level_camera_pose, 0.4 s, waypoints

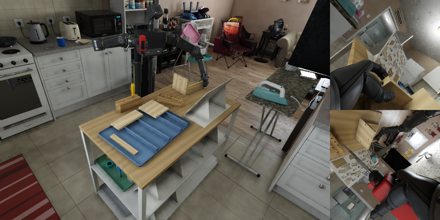R -117 430 1413, 57 4 -82, 81 10 57, 32, tips 13 -3 105, 21 44 100, 4 38 100, -12 40 99, -24 48 90. L 405 782 1614, -74 -12 -66, -66 0 75, 36, tips 13 -15 104, 20 -64 106, 5 -64 105, -9 -34 56, -18 -33 50. Base. Camera 1646, 4 57 82, 100 -7 0
R471607603557504418581510557032t500500500i500500500m500500500r500500500l500500500 L601696653426488434434500575036t500500500i500500500m500500500r500500500l500500500 B500500500

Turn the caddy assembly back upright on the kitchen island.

R471607603558505419581510558017t496526502i495487493m501493495r504492494l503494497 L600695652426488434433500575036t500501500r500500499l501500499
